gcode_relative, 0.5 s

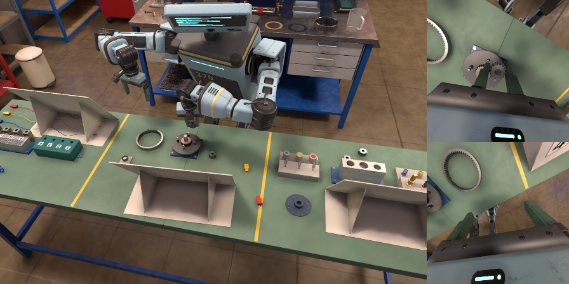R 387 -258 176, 1 0 -100, 0 -100 0, 110. L 387 38 116, -14 -7 -99, -47 88 1, 34. Base. Camera 1221 633 1055, -60 -35 -72, -48 88 -3

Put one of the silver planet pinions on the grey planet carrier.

T2 G91 G1 X11.5 Y-15.8 Z-28.7 A0.1 B-0.4 C-1.6 S0.0
